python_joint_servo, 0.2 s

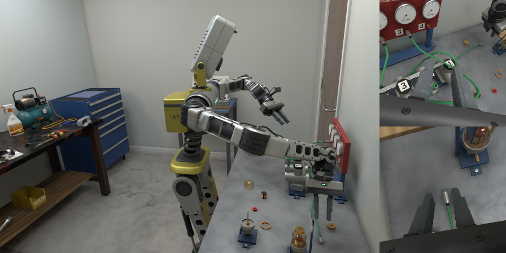R joints 82 38 -105 70 68 -89 -48, 521 -365 107, -5 -50 -87, -100 9 0, 26. L joints 88 59 -89 136 51 -46 49, 424 69 304, 58 -59 -56, -70 -71 1, 26. Torso joints 474. Base. Camera 307 -1204 725, -25 91 -32, 97 24 -7
right.servo_j([1.433, 0.662, -1.830, 1.223, 1.179, -1.554, -0.836])
right.gripper.move(0.026)
left.servo_j([1.527, 1.033, -1.549, 2.382, 0.885, -0.800, 0.853])
left.gripper.move(0.026)
torso.move(0.474)
base.move(0.000, 0.000, 0.000)

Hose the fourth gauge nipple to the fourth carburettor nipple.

right.servo_j([1.363, 0.622, -1.831, 1.146, 1.155, -1.494, -0.833])
left.servo_j([1.487, 1.032, -1.543, 2.376, 0.801, -0.737, 0.860])
